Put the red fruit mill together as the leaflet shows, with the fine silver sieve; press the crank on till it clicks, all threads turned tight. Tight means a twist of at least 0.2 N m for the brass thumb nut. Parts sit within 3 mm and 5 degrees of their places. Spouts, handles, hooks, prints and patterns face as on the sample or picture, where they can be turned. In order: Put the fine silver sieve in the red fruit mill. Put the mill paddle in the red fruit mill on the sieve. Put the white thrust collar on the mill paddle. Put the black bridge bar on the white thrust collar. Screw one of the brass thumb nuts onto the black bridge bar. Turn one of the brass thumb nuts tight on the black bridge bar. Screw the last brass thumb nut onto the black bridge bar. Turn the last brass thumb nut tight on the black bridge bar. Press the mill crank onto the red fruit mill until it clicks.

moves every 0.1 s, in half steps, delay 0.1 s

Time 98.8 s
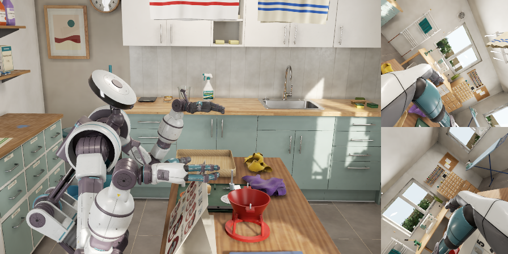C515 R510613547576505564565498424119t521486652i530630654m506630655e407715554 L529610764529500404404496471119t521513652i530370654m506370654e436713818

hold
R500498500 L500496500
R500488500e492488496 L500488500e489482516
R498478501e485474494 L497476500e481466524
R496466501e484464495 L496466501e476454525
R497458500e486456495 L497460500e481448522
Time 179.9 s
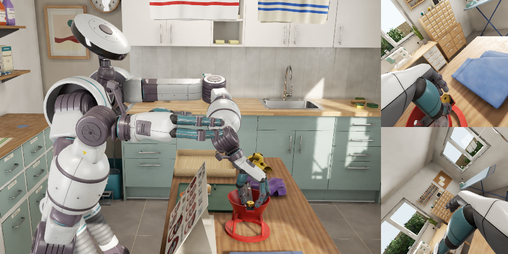C515 R508555471586506551551498414119t521486652i530630654m506630655e401654495 L560656573499600499402500521030t522468653i533417655m509417654e529570693

L499502498504384499500e493530383
L497504500506384501500
L497502500506402501500e484534402
L496504501506434501500
L498500501504464499500
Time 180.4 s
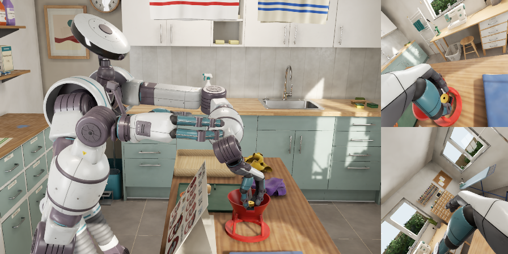C515 R508555471586506551551498414119t521486652i530630654m506630655e401654495 L560657572500600499426499433030t522468653i533417655m509417654e527579668

hold
L498500501
hold
hold
L499500498501502502500t500497500i500504500m500503500
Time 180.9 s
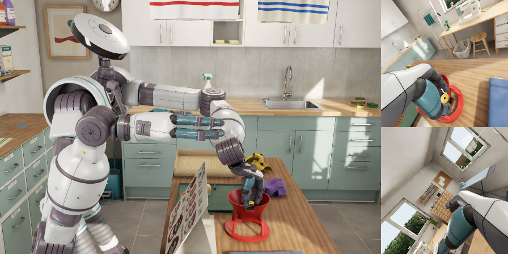C515 R508555471586506551551498414119t521486652i530630654m506630655e401654495 L560657573500600500433500426030t522468653i533417655m509417654e526580663

L497500500500506500500t500496500i500505500m500504500
L498500501500508500500t500496500i500506500m500504500
L500500503500508500500t499496500i500506500m500505500
L500500500500510500500t499497500i500506500m500505500
L500500500500516500500t499501500i500501499m500505500
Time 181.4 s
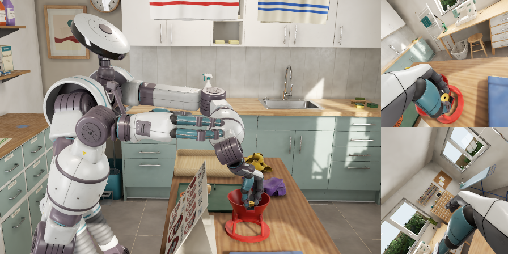C515 R508555471586506551551498414119t521486652i530630654m506630655e401654495 L560657573500600500429500430020t522464653i533423655m509422654e526580664

L500500500500532500500t500498499i500503499m500500499e508482527
L500500500498552501500t500493498i500504498m499502498
L500498500498580501500t501491498i499505499e511468572
L500498500497602500500t500491498
L500498500497612500500t501491498i499506499m500503499e506468608
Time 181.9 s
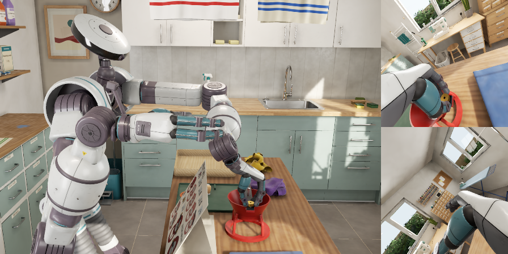C515 R508555471586506551551498414119t521486652i530630654m506630655e401655495 L560657572500600501405500469019t522463653i534424655m509423654e528575673

L501500502497614500500t501490497i499506498m500504499e503474610
L501498502497610502500t501489497
L501500502497604502500i499506498e496488588
L503498500497594502500
L502498499497586502500e494474539
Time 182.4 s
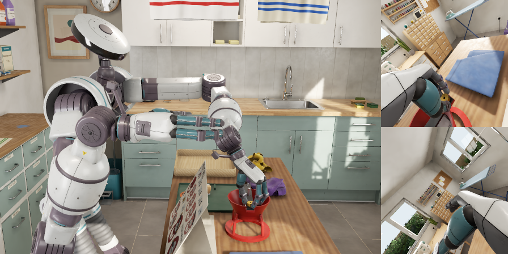C515 R508555471586506551551498414119t521486652i530630654m506630655e401655495 L559657573501600502421500561018t522463653i534424655m509424654e528569697

L502500499497574502500e496466518
L502498499497562502500
L502498499497556502500
L502498499497552502500
L502498499497552502500e502568509
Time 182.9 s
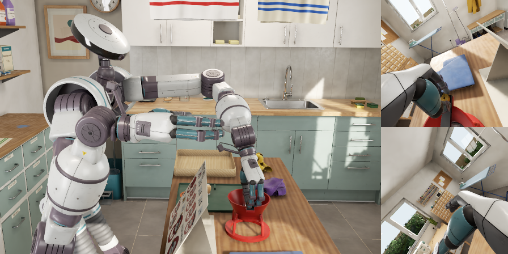C515 R508555471586506551551498414119t521486652i530630654m506630655e401654495 L560657573501600501469500595018t522463653i534425655m509424654e528565703

L502498499500556503500e499604506
L502498499500562503500
L502498499500570503500e496596471
L502498499500578500500
L502500499501588502500t498489497
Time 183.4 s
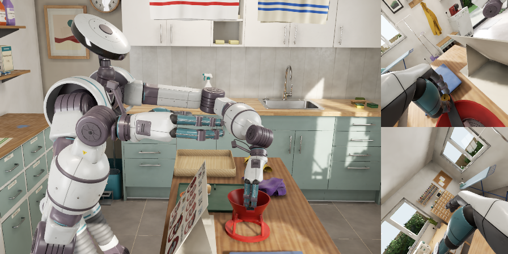C515 R508555471586506551551498414119t521486652i530630654m506630655e401654495 L560657573501600500516500599018t523463653i534424655m509424654e527586702

L502498499501596502500e499526396
L500500497501604502500
L500498497501610502500e492492356
L500500497501614502500
L499500496503616500500e478474344
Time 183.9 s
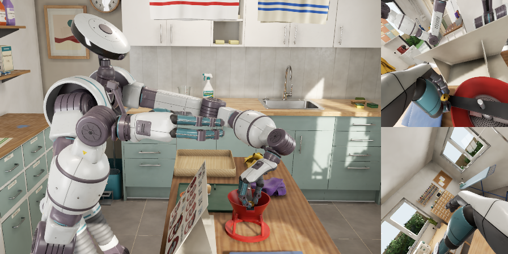C515 R508555471586506551551498414119t521486652i530630654m506630655e401654495 L560657573500600498590501543018t522462653i534424655m509424654e527593677

L499498496504602499500
L498498497504562499500
hold
hold
L499498498
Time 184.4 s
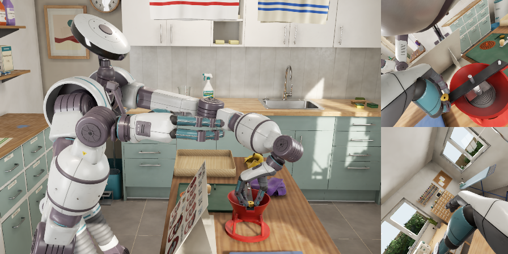C515 R508555471586506551551498414119t521486652i530630654m506630655e401654495 L560657573499600498599500487018t522462653i534424655m509424654e523590653

Lt499494498i499505498m500502499
L499498498502498499500t500499500i500501500m500501500
L500498497502494499500t500501500i500499500m500499500
L502498499502486499500
L500498500501476502500t500501500i500499500m500499500
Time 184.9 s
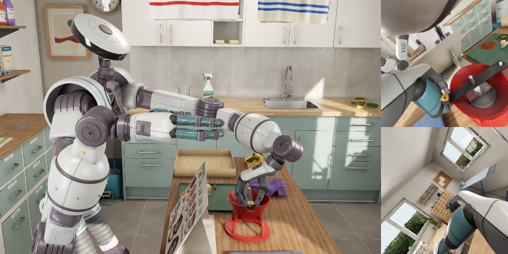C515 R508555471586506551551498414119t521486652i530630654m506630655e401654495 L560656572500600500599500489021t522464653i534422655m509423654e523589653

L500498500500456500500m500499500e512506549
L501500502500436500500t500504500i500496500m500496500
L501500504500410500500t500504500e521514614
L499502506500394500500t500502500
L501498504498388501500i500497500m500498500e514510649
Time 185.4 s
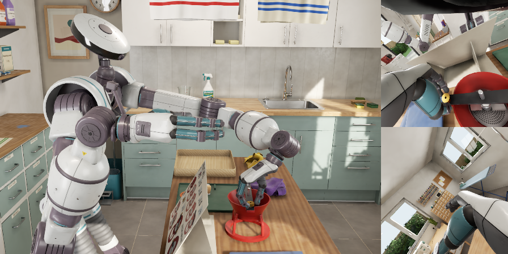C515 R508555471586506551551498414119t521486652i530630654m506630655e401654495 L560657572501600501590499543028t522468653i534419655m509419654e526592667

L500498503497390500500m500498500
L498498501497398500500e501486622
L497498500496408501500t499500500e500456597
L497500500496418501500
L498500501497426500500i499501499e500436550
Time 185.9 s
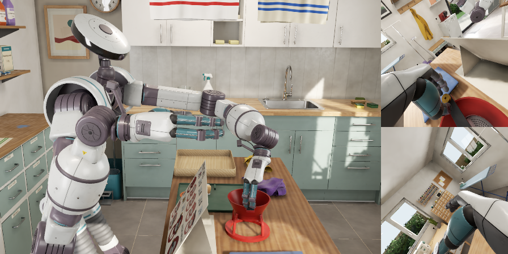C515 R508555471586506551551498414119t521486652i530630654m506630655e401654495 L560656573500600501523499597030t522467653i534416655m509417654e528588698

L497502500497434500500
L500498500499440498500e501430514
L500504500500444500500e502422499
L502500499499446498500
L500500500499446498500
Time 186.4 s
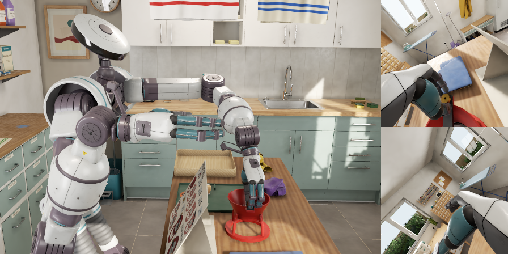C515 R508555471586506551551498414119t521486652i530630654m506630655e401655495 L560657573500600500468500595030t521468653i533417654m509417654e528570704

L498500501500442500500
L500500500500436500500
L500500500502430499500e504506475
L499500498502420499500
L500498497502410499500e504510439
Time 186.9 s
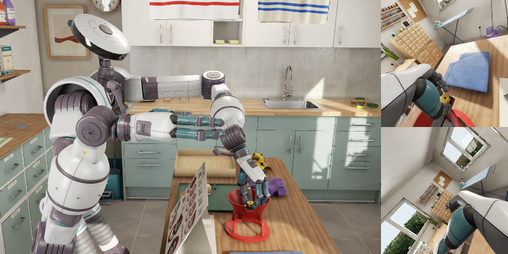C515 R508555471586506551551498414119t521486652i530630654m506630655e401655495 L560657573499600500423500564030t521468653i533417654m509417654e528566701

L500502497502398499500
L499502498503390498500e501516397
L497506500504384499500
L499500498506384501500e491528382
L497504500506390501500
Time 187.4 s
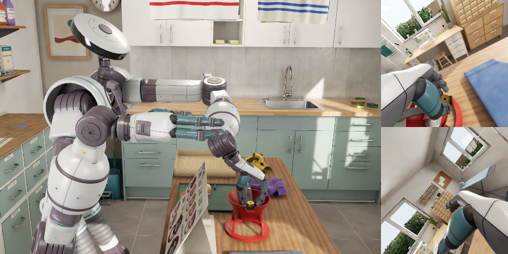C515 R508555471586506551551498414119t521486652i530630654m506630655e401654495 L560656573500600498403500476030t521468653i533417654m509417654e529571681

L497502500506402501500e485536404
L496504501506434501500
L496500501504470502500
L497500502
hold
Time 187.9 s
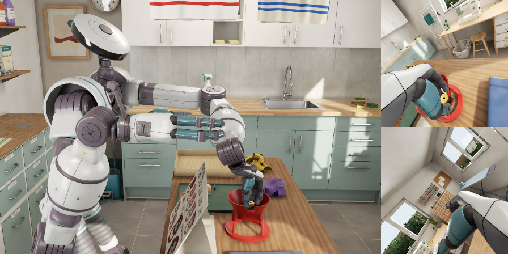C515 R508555471586506551551498414119t521486652i530630654m506630655e401654495 L560657572500600500433500426030t521468653i533417654m509417654e526578663

hold
hold
L499500498502502499500t500498500i500501500m500502500
L499500498500506500500t500496500i500503500m500504500
L498500501500508500500t500496500m500504500
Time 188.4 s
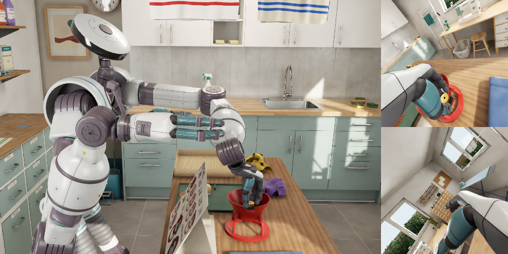C515 R508555471586506551551498414119t521486652i530630654m506630655e401654495 L560657572500600501432500427028t521467653i533418654m509418654e526578663

L500500503500508500500t500496500i500503500m500504500
L500500500500510500500t500497500i500503500m500504500
L502500499500516500500t500501500i500503500m500504500
L500500500500532500500t500502500i500504500m501500500e506482528
L500500500499552498500m500499500
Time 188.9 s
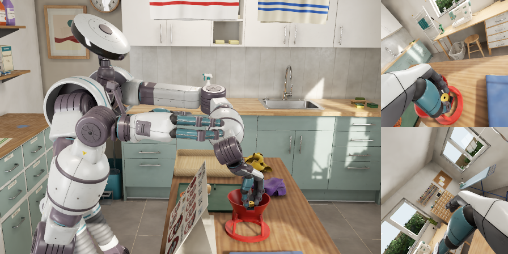C515 R508555471586506551551498414119t521486652i530630654m506630655e401654495 L560657573500600501424500435021t521464653i533422654m509424655e527578665

L500498500497580500500t500497500i501500500m500501500e511466572
L500498500498602501500t501492499i500501499m500504499
L501498502498612501500t501488497i499503499m500506498e507468610
L500500500496614501500t501489497m500506498e503476610
L500498500496610501500t500489497i499504499m500507497
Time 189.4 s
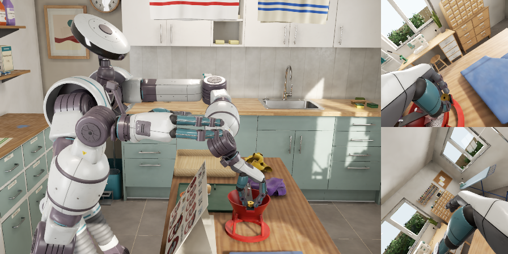C515 R508555471586506551551498414119t521486652i530630654m506630655e401655495 L560657573500600502400500509017t522461653i533424654m509424654e529570683

L500498500496606501500e496486588
L502498499497596502500
L499498498497586502500m499507498e494474539
L499498498497572502500e495466516
L500498497497562502500
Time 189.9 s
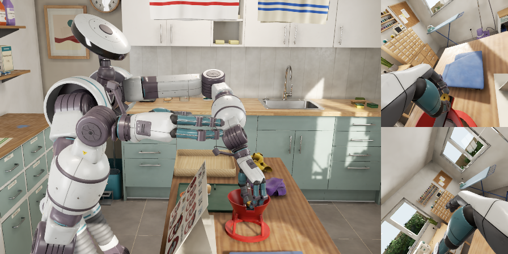C515 R508555471586506551551498414119t521486652i530630654m506630655e401654495 L560657573501600501441499581017t522462653i533425654m509424654e528565701

L502498499497554502500
L500500500498552501500
L502498499498552501500e502566513
L500498497498554501500e500604513
L500498500498558501500e498620504
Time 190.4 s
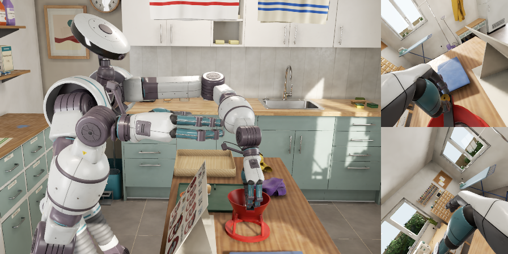C515 R508555471586506551551498414119t521486652i530630654m506630655e401654495 L560657573501600500485500599017t522462653i533425654m508425654e528568703

L500498500498564501500
L500498500501572502500
L502498499501580502500t498489497m500505498
L500498497501590502500e501532407
L499498498500600500500
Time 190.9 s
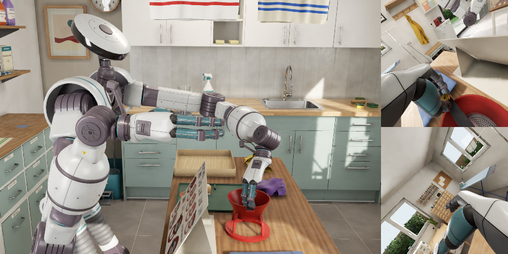C515 R508555471586506551551498414119t521486652i530630654m506630655e401654495 L560657573500600499546501589017t523462653i533425654m508425655e527590697

L500500497500610500500e494500362
L500500497503614500500
L500498497504616499500e479476341
L498500497504612499500
L498498497504586499500
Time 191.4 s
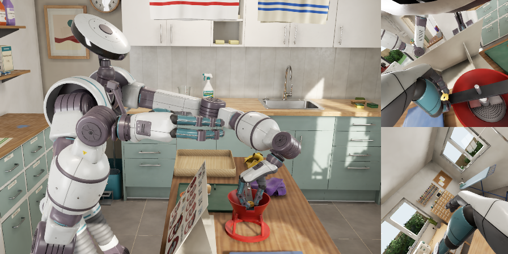C515 R508555471586506551551498414119t521486652i530630654m506630655e401654495 L560657573500600498599501512017t522461653i533424654m508424655e525591665

L499498498504552499500
L497498500503524498500
hold
Lt497490497i500503499
hold
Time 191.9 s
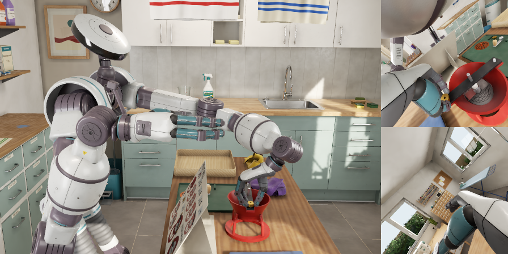C515 R508555471586506551551498414119t521486652i530630654m506630655e401654495 L560657573499600498598500479016t522462653i533424654m508425655e522589651

L499498498t497492498m500504498
L499498498503498500500t499497499i500501500m500502499
L499498498503494500500t500501500i499500500m500499500
L499498498502488499500i499499500e502494506
L500496500502482499500t500501500m500499500
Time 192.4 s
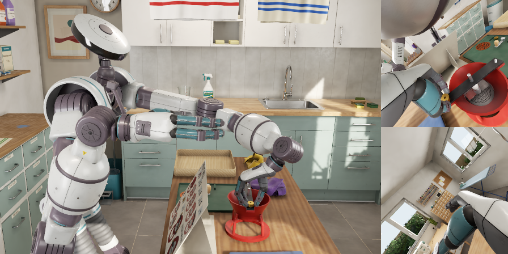C515 R508555471586506551551498414119t521486652i530630654m506630655e401654495 L560657572499600499598501481019t522463653i534423654m509424655e522589650

L500496500502464499500t500501500i500499500m500499500
L501502502503442500500t500503500i500498500m500497500
L502502503502416499500t500504500i500495500m500494500e524516602
L502500503500398500500t500504500i500494500m500494500
L500498507498388501500t499502500i500497500e521510652
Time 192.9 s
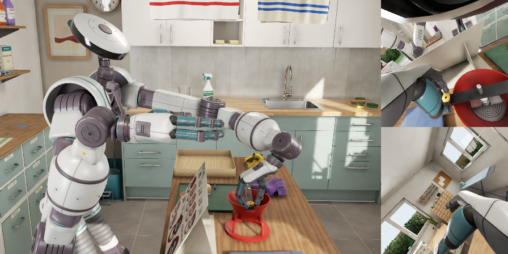C515 R508555471586506551551498414119t521486652i530630654m506630655e401654495 L560657572501600501595499530027t522467653i533419654m509419655e525590662

L499496506498388501500
L500496503497392500500e506490635
L497498500497398500500e501472614
L497500500497410500500e501448589
L499498498497422500500
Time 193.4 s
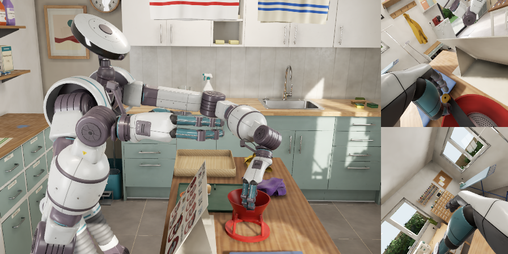C515 R508555471586506551551498414119t521486652i530630654m506630655e401655495 L560657572500600501532499595031t521468653i533417654m509417655e528589695

L498504501497430500500e500434540
L498500501497438500500
L500496500499444498500
L498502501500446500500e500418493
L500500500499448498500
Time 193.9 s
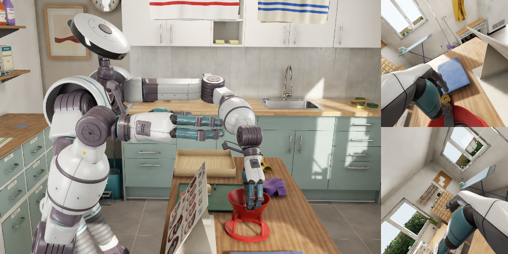C515 R508555471586506551551498414119t521486652i530630654m506630655e401654495 L560657572500600500476500597031t521468653i533417654m509417655e528572704

L500498500500448497500
L497502500502444499500
L502500499500442500500
L503502500500432500500e503510478
L503500500502418499500
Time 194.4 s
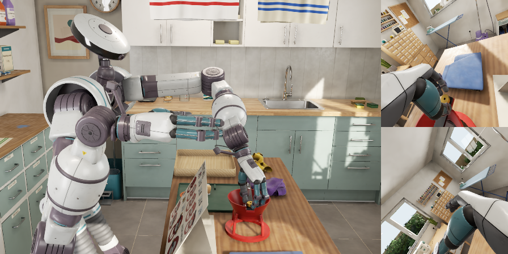C515 R508555471586506551551498414119t521486652i530630654m506630655e401654495 L560657573499600500433500574031t521468653i533417654m509417655e528562700

L499498498503406498500e504512439
L499500498503396498500e504514415
L499502498503388498500e501516397
L499504498504384499500
L499502498504384499500e491534384
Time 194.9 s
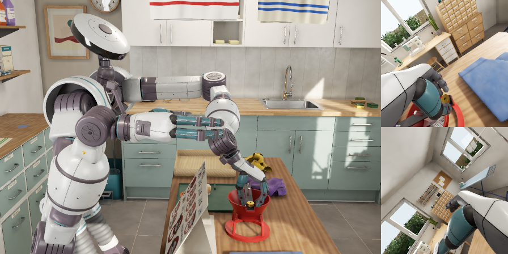C515 R508555471586506551551498414119t521486652i530630654m506630655e401654495 L560657573500600499400500495031t521468653i533417654m509417655e529566685

L497502500506386501500
L497500500506400501500e485536404
L496504501506440501500
hold
L498500501503496500500
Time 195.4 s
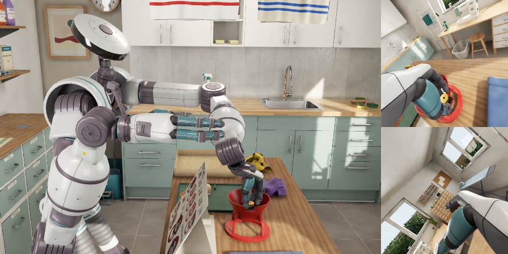C515 R508555471586506551551498414119t521486652i530630654m506630655e401655495 L560657572500600500432500427031t521468653i533417654m509417655e526575663

hold
hold
L500500500
Lt500499500m501501500
L498500501500502500500t500495500i500503500m501505500
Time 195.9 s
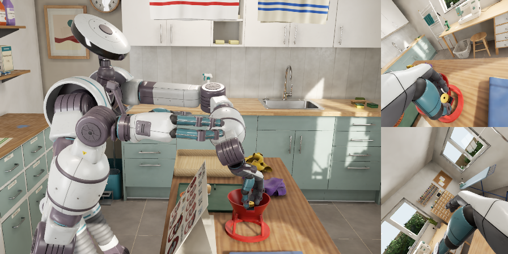C515 R508555471586506551551498414119t521486652i530630654m506630655e401654495 L560657572500600500433500426031t521468653i533417654m509417655e526575661

L498500501500504500500t500495500i500504500
L498500501500506500500t500495500i500504500m500506500
L500500500500508500500t500496500i500504500m500506500
L500500500498510501500t500496500i500504500m500506500
L500500500498514501500t500501500i500504500m500501499
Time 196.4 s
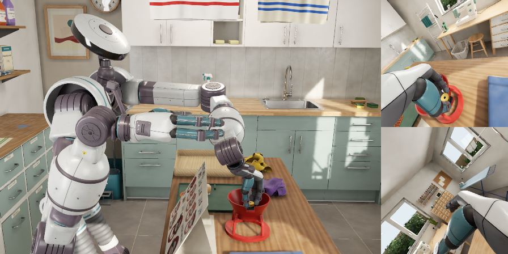C515 R508555471586506551551498414119t521486652i530630654m506630655e401654495 L560657573500600501429501430020t522462653i533421654m510424655e526574662

L500500500500526500500t500497499i500501500m499503498
L499500498500544500500t500492498i500502499m499504498e505478534
L500498497500572500500t500490497m500505498
L502498499497596500500t500492498e510462587
L503498500497610500500t501491498i499502499
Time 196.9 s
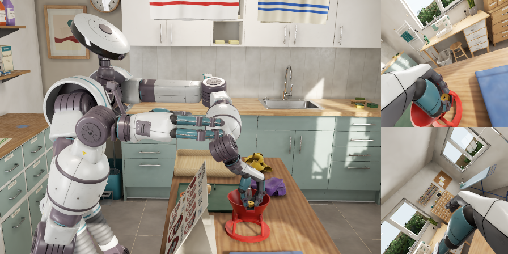C515 R508555471586506551551498414119t521486652i530630654m506630655e401654495 L560657573500600502407500464017t521461653i534423654m509424655e528570670

L503498500496614501500t501490498i499502499m500506498e505474611
L502498499497612502500t501489497i499503499
L502498499497606502500e497484590
L500498497496598501500
L500498497496588501500e495480546
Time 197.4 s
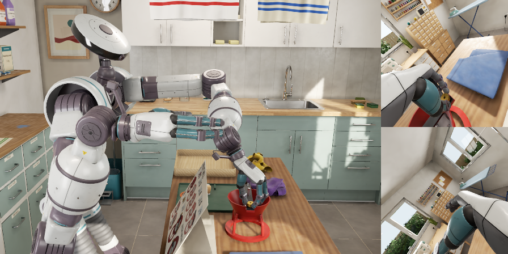C515 R508555471586506551551498414119t521486652i530630654m506630655e401655495 L560657573500600502417499557017t522461653i533424654m509425655e529564694

L500498497497576502500e494464519
L500498497497562502500
L499498496497554502500
L500498497498550501500
L500498497500550503500
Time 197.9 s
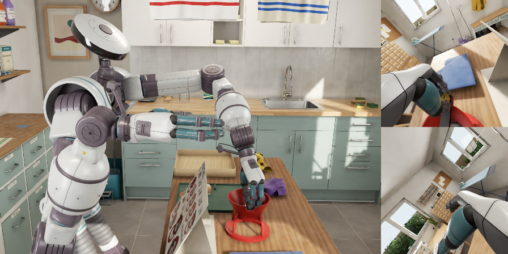C515 R508555471586506551551498414119t521486652i530630654m506630655e401654495 L560657573501600501460500592017t522462653i533424654m509425655e528559700

L499498496500552503500e502598519
L498498497498558501500e499628516
L500498500498564501500
L500498500500570503500
L499496498500576503500
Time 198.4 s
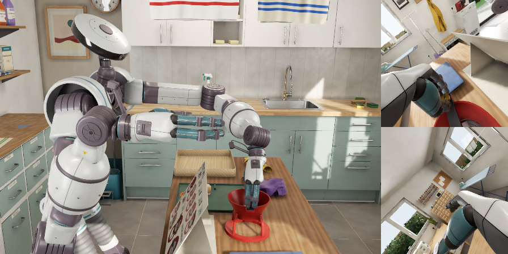C515 R508555471586506551551498414119t521486652i530630654m506630655e401654495 L560657573501600500508500600017t523462653i533424654m509426654e528581703

L498498497501586502500t498489497e500542420
L499498498501594502500
L499498498501604502500e497510372
L498498497501610502500
L498498497503614500500e481484344
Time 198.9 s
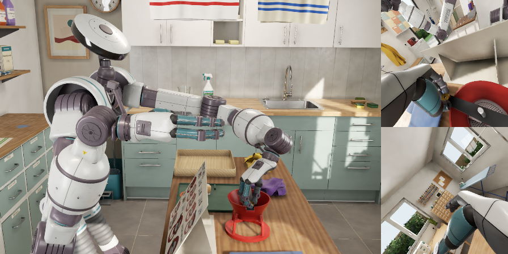C515 R508555471586506551551498414119t521486652i530630654m506630655e401654495 L560657573501600498575501566016t523461653i533423654m509425655e527592683

L496498498504616499500
L496496498504598499500
L497498500506568501500t497490497
L497498500504536499500
L498498501504516499500
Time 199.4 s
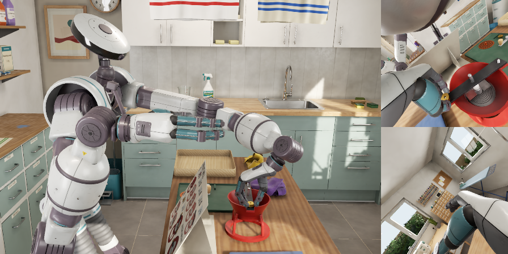C515 R508555471586506551551498414119t521486652i530630654m506630655e401654495 L560657572499600498599500485016t523461653i533423654m509425655e522589652

Le498490491
hold
L497498500t497494498i500501500m500504498
Lt498494498
L497498500500498500500t499497499m500502499
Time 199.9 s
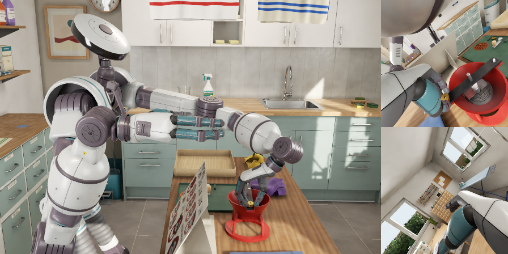C515 R508555471586506551551498414119t521486652i530630654m506630655e401654495 L560657572500600500598500478017t522461653i534423654m509425655e522587649

L500496500500494500500t500499500i499500500m500500501
L500496500500490500500t500499500i500499500m500499500
L500496500500486500500t500500499m500499500
L500498500500470500500t500500499i500499499m500499499
L501500502500450500500t500501500i500498500m500498500
